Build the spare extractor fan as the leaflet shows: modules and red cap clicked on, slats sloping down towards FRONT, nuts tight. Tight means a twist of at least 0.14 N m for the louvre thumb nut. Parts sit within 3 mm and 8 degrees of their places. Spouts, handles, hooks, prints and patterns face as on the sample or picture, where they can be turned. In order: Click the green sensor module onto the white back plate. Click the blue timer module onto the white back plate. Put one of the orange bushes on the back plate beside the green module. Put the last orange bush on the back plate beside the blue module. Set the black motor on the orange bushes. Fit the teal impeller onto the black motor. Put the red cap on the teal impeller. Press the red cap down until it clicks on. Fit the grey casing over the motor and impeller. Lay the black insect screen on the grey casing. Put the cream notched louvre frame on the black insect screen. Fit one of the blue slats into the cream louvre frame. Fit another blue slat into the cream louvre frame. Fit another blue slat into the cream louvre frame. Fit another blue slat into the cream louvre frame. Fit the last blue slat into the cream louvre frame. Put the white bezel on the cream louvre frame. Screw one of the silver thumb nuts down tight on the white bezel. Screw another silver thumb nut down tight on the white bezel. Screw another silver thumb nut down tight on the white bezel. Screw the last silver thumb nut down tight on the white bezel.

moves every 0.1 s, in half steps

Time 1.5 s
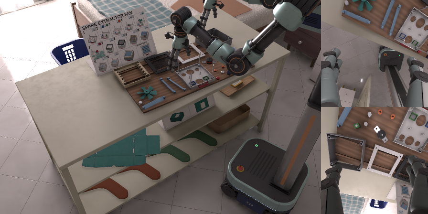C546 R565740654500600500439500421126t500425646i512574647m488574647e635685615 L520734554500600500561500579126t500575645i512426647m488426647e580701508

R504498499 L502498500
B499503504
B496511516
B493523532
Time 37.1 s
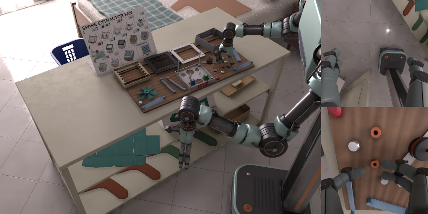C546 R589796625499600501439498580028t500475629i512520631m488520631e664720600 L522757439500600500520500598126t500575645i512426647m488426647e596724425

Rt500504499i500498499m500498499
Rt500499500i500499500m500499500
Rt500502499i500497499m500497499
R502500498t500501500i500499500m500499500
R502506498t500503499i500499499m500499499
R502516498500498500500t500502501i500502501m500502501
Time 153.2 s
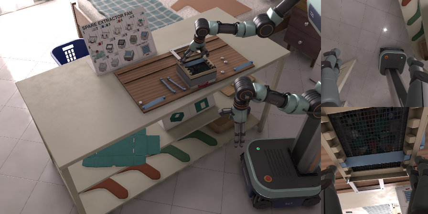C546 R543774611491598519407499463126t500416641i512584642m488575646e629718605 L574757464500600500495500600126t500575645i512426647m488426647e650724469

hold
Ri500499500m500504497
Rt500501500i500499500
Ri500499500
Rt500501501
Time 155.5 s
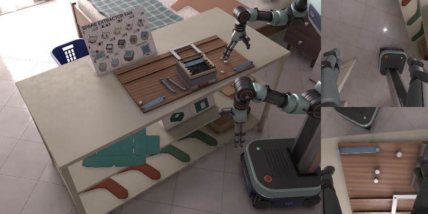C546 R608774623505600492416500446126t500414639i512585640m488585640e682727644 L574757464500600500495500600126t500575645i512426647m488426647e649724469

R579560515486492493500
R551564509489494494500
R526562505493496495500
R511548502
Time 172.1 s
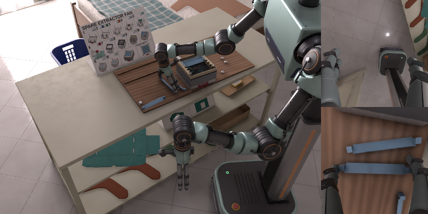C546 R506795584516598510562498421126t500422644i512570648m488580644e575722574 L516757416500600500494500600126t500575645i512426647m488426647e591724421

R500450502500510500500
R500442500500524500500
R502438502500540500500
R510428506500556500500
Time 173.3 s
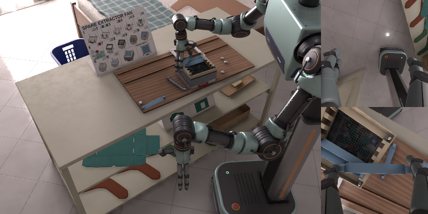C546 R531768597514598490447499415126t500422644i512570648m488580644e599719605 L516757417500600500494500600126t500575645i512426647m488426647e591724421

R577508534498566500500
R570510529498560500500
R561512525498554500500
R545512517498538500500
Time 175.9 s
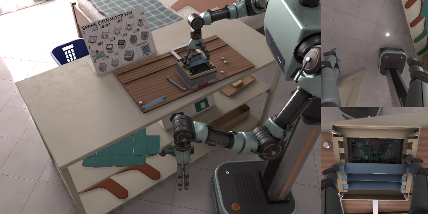C546 R546774604508598483414498449126t500421643i512570648m488581644e619702627 L516757417500600500494500600126t500575645i512426647m488426647e591724422

Rt500496498i500505498m500503497
Rt500494496i500509495m500505496
Rt500497497i500509495m500502498
Rt500499499i500507496m500499500
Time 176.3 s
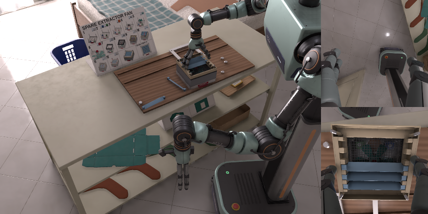C546 R546774604508598483414498449126t500416640i512578644m488585640e619702627 L516757417500600500494500600126t500575645i512426647m488426647e591724422

hold
Rm500498501
Ri500501499
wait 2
Ri500501500
hold
R500494498t500497498i500503498m500503498
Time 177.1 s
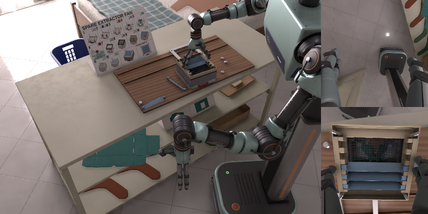C546 R546774604508598483414498449126t500416640i512583642m488583641e619702627 L516757417500600500494500600126t500575645i512426647m488426647e591724422

R497484495502500502500
R484478483
R468476468505500503500
R448482452507500505500
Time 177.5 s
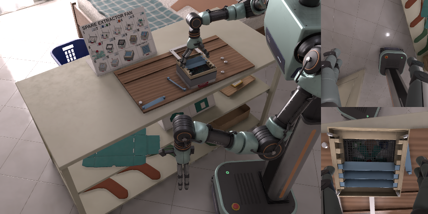C546 R544771601507598484414498449126t500414639i512585640m488585639e616706624 L516757417500600500494500600126t500575645i512426647m488426647e591724422

R431488438511500506500
R420494426512500508500
R415498421514500507500
R415502423514502507500
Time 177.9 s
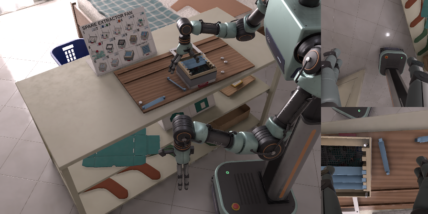C546 R526769586502600493414498449126t500413639i512585640m488586639e603724598 L516757417500600500494500600126t500575645i512426647m488426647e591724422

R416504425514502507500
R418504426514500509500
R415504423512500510500
R413508423512500510500
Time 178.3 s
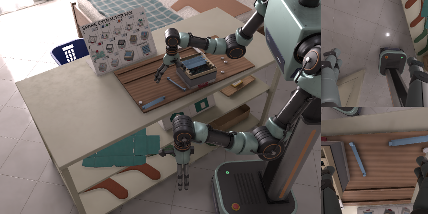C546 R507771569497600502414498450126t500413639i512585640m488586639e587728572 L516757416500600500494500600126t500575645i512426647m488426647e591724422

R416518426514500507500
R423534431514500507500
R434552441512500510500
R452564457510500510500
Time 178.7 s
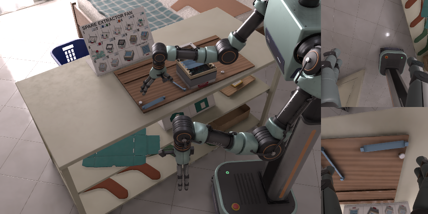C546 R490778554492599512414499449126t500413639i512585640m488586639e574721555 L516757416500600500494500600126t500575645i512426647m488426647e591724422

R472568475508502507500
R490558492505502505500
R498542500
R503522503
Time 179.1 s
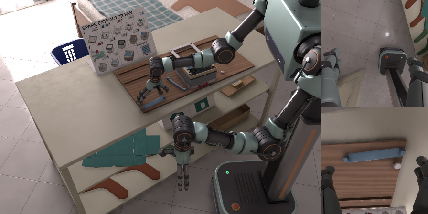C546 R485790551489598516414499450126t500413639i512585640m488586639e569718551 L516757416500600500494500600126t500575645i512426647m488426647e591724421

R503508503
hold
hold
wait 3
R503498503
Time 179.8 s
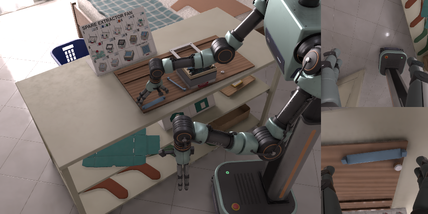C546 R485791551489598516413498450126t500413639i512585640m488586639e569718551 L516757416500600500494500600126t500575645i512426647m488426647e591724421

hold
hold
hold
R502504502
R504510501
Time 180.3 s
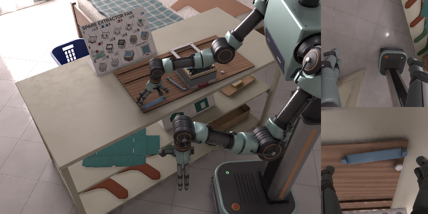C546 R485792551489598516413499450126t500413639i512585640m488586639e569718552 L516757416500600500494500600126t500575645i512426647m488426647e591724421

R502518502
R502524502
R502520502
R502510502
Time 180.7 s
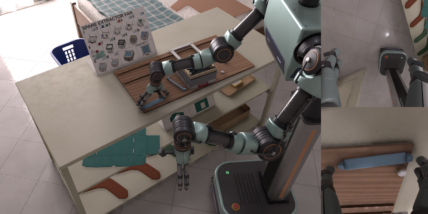C546 R485796551489598516413499450126t500413639i512585640m488586639e568717552 L516757416500600500494500600126t500575645i512426647m488426647e591724421

R502502502
hold
hold
Rt500510506i500492505m500492505
Rt500513507i500489507m500489507
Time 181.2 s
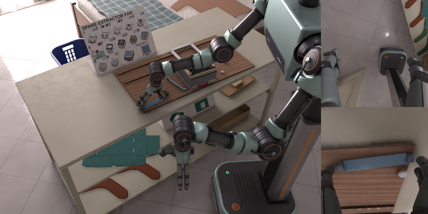C546 R485797551489598516413498450126t500413639i512585640m488586639e568716552 L516757416500600500494500600126t500575645i512426647m488426647e591724421

Rt500512506i500489506m500489507
Rt500498499i500501500m500496502
Rt500500499i500498501m500501499
Rt500503501i500495502m500500499
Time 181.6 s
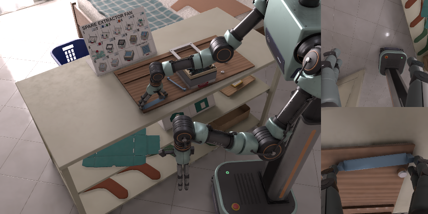C546 R485797551489598516413498450126t500420642i512581643m488576645e568717552 L516757416500600500494500600126t500575645i512426647m488426647e591724421

Rt500507503i500494502m500499500
Rt500508504i500491504m500496502
Rt500510505i500490505m500494503
hold
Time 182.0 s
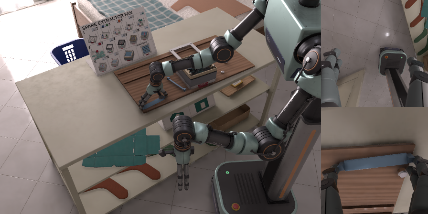C546 R485797551489598516413499450126t500422644i512580644m488574646e568717552 L516757416500600500494500600126t500575645i512426647m488426647e591724421

R502500500i500489505
Rt500508503
Ri500488504
R502494500
R502484500
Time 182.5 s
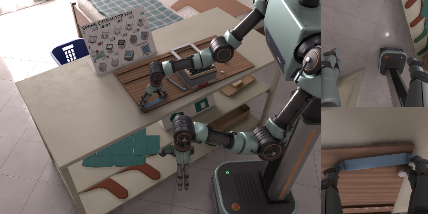C546 R485796551489598516413499450126t500422644i512580644m488570648e568717552 L516757416500600500494500600126t500575645i512426647m488426647e591724422

R502466502
R502444502
R505424503
R509404504500504500500
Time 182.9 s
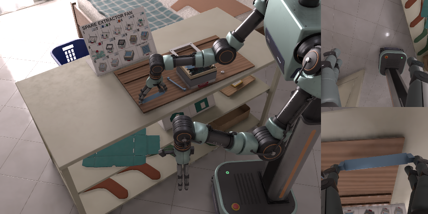C546 R486783552489598516413498450126t500423644i512580643m488570648e571719552 L516757416500600500494500600126t500575645i512426647m488426647e591724421

R524402515
R546412531500506500500
R570432548502506500500
R587456559502506500500
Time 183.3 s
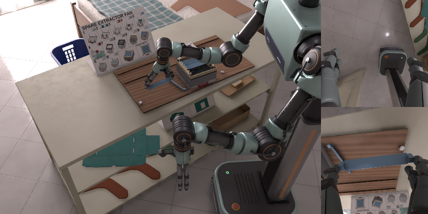C546 R497766559489598517411498454126t500423644i512580643m488570648e579725554 L516757416500600500494500600126t500575645i512426647m488426647e591724421

R594478565502506500500t500507503i500487505
R599492566500506498500
R597498567500506498500
R597500569502506500500
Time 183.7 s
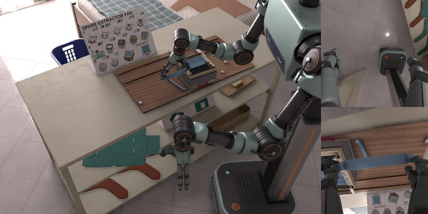C546 R517764573490598517410498457126t500422644i512580644m488570648e597732567 L516757416500600500494500600126t500575645i512426647m488426647e591724421

R596502565502506500500
R596502565
R594502565500504500500
R592506562500506500500
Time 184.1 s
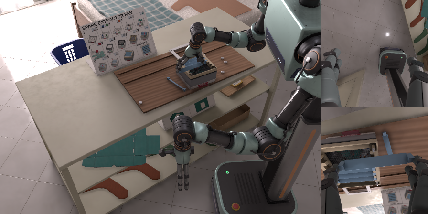C546 R537765587490598518408498461126t500422644i512580644m488570648e616729590 L516757416500600500494500600126t500575645i512426647m488426647e591724421

R584512553500506498500
R569520544500504498500
R545522529
R524522515
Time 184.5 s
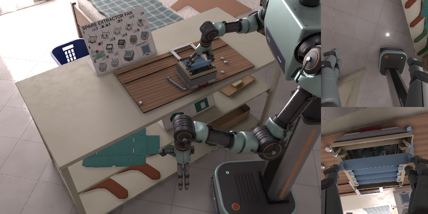C546 R550770595491598518407498463126t500422644i512580644m488570648e630716612 L516757417500600500494500600126t500575645i512426647m488426647e591724422

R510516506500502500500
R505506503
hold
hold
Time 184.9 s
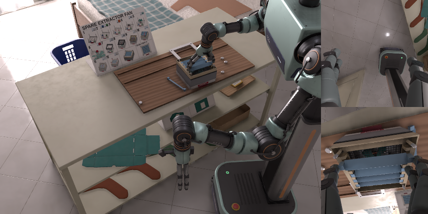C546 R551771596491598518407498464126t500422644i512580644m488570648e631715613 L516757416500600500494500600126t500575645i512426647m488426647e591724422

hold
R502500500t500507503i500486506
R502502498501498496500
R502504498
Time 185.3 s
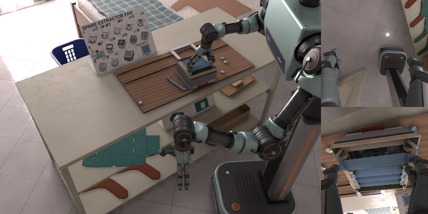C546 R551772596493598519407500463126t500421644i512579644m488570648e631716612 L516757417500600500494500600126t500575645i512426647m488426647e591724422

R502506500502500498500
R502504500
R500500498
R500500498500500502500i500488504
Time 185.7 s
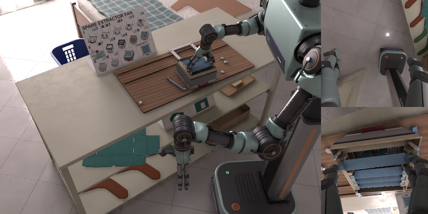C546 R551773595493598519407501463126t500421644i512579645m488570648e630718609 L516757416500600500494500600126t500575645i512426647m488426647e591724422

R502504500499500504500
R504504499497500505500
R502498500500500500500
hold
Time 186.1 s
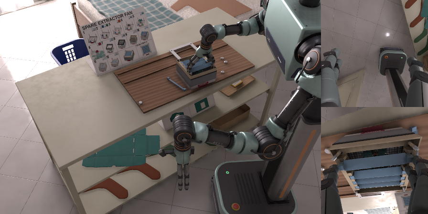C546 R551773595492598519407500463126t500421644i512578644m488570648e631718610 L516757416500600500494500600126t500575645i512426647m488426647e591724422

hold
hold
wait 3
R502496500500500500500
R502492500502500498500
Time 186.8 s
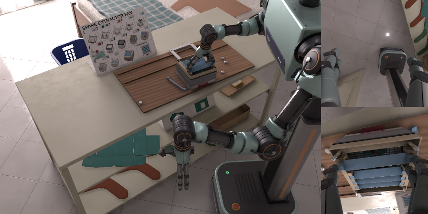C546 R551773595493598519407500463126t500421644i512578644m488570648e631718609 L516757416500600500494500600126t500575645i512426647m488426647e591724422

R500494500502500498500
R500500500
R502502500
R500502498
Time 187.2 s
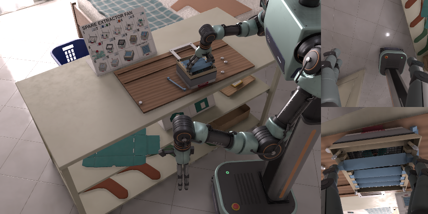C546 R550773595494598520407502463126t500421644i512578644m488570648e630719608 L516757416500600500494500600126t500575645i512426647m488426647e591724422

R500502498
R502502500499500504500
R504502499
R504500499498500502500
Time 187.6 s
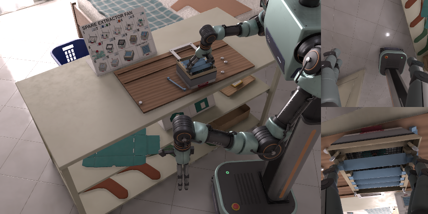C546 R550774595492598520407500463126t500421644i512578644m488570648e631719608 L516757416500600500494500600126t500575645i512426647m488426647e591724422

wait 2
Rt500508503i500490504
Rt500503501i500495502
Rt500499500i500501500
Rt500498499i500502499m500502500
Rt500497498i500503498m500504499
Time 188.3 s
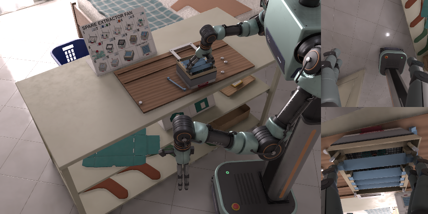C546 R550774595492598519407499463126t500419643i512580644m488571648e631718609 L516757416500600500494500600126t500575645i512426647m488426647e591724422

Rt500496497i500503497m500505498
Rt500495496i500505496m500509495
Rt500497498i500502499m500508495
Rt500499500m500507496
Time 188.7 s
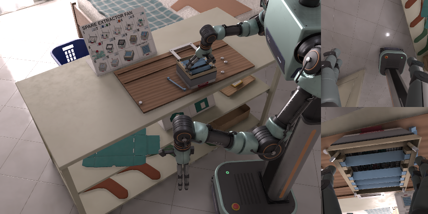C546 R550774595492598519407499463126t500415640i512584641m488578644e631718609 L516757416500600500494500600126t500575645i512426647m488426647e591724422

Rt500501501i500499501
hold
hold
Ri500499500
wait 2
R500490500500494500500t500500499i500501499m500502499
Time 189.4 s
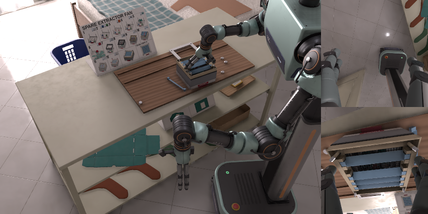C546 R550774595492598519407499463126t500416640i512582641m488582642e631718609 L516757416500600500494500600126t500575645i512426647m488426647e591724422

R494480499502486498500t500498498i500503498m500504498
R480476494502470498500
R467474489502454498500
R454478486503440495500m500501499
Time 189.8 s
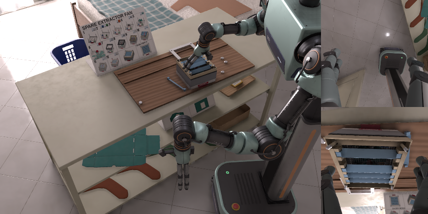C546 R546769594489598518417501444126t500414639i512585640m488585640e627719609 L516757416500600500494500600126t500575645i512426647m488426647e591724422

R446486485503434493500t500499500
R443492484501432494500
R441496482501430494500
R439502483500430492500
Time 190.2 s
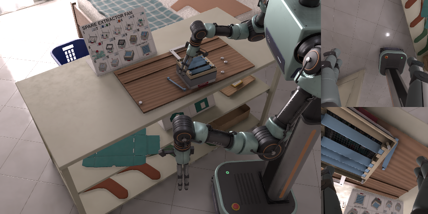C546 R533767591486598513455505411126t500413639i512585640m488586640e617724602 L516757416500600500494500600126t500575645i512426647m488426647e591724422

R443508484500430492500
R446518485500430492500
R452530488498430492500
R461542490498430490500
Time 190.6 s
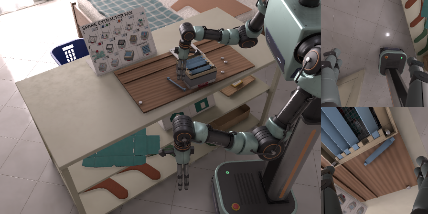C546 R522771588488599507498506400126t500413639i512585640m488586640e606727594 L516757416500600500494500600126t500575645i512426647m488426647e591724422

R472550494498430490500
R483554496496434491500
R493550497496442493500
R498544498497456495500
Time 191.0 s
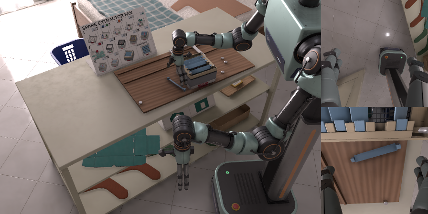C546 R517782586495600499547502412126t500413639i512585640m488586640e599728589 L516757416500600500494500600126t500575645i512426647m488426647e591724422

R502540500499472496500
R502534500500486498500
R502524500
R502514502
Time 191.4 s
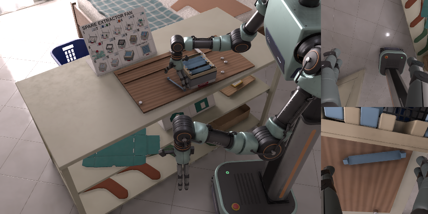C546 R516791586498600497562499422126t500413639i512585640m488586640e597728587 L516757416500600500494500600126t500575645i512426647m488426647e591724422

hold
hold
hold
R502504500
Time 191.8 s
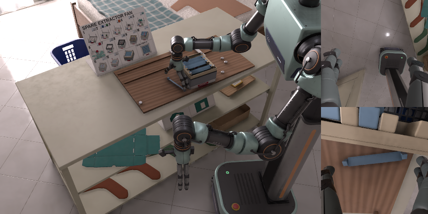C546 R516792586498600497562499422126t500413639i512585640m488586640e598728586 L516757416500600500494500600126t500575645i512426647m488426647e591724422

R502510500
R502518500
R502522500
R502518500
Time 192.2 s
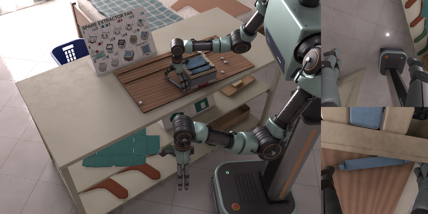C546 R516796586498600497562499422126t500413639i512585640m488586640e597728585 L516757416500600500494500600126t500575645i512426647m488426647e591724422

R502512500
hold
R502500500
Rt500506504i500497503m500495504
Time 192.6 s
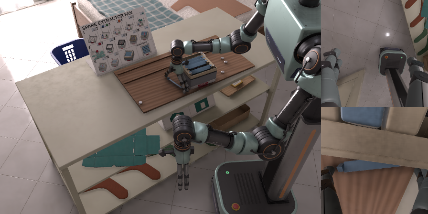C546 R516798586498600497562499422126t500413639i512585640m488586640e597728585 L516757416500600500494500600126t500575645i512426647m488426647e591724422

Rt500514507i500489507m500487507
Ri500488506m500487506
Rt500503501i500497501m500496501
Rt500503501i500496501m500499500
Rt500506502i500494502m500498500
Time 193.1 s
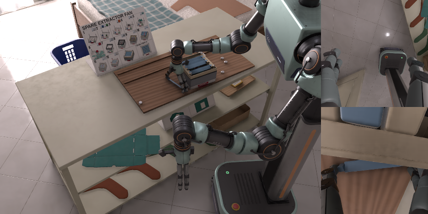C546 R516798586498600497562499422126t500421643i512580643m488576645e597728585 L516757416500600500494500600126t500575645i512426647m488426647e591724422

hold
Rt500509504i500491504m500495503
Ri500489505m500496503
hold
hold
